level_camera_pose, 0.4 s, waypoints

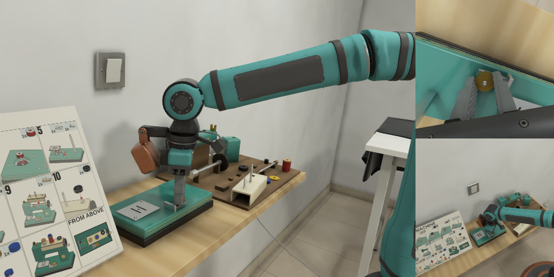R -40 343 731, 0 100 0, -2 0 -100, 24. Base. Camera 405, 2 27 96, 100 -7 0
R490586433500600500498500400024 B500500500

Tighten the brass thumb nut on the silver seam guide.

R490586433500600500577500437039
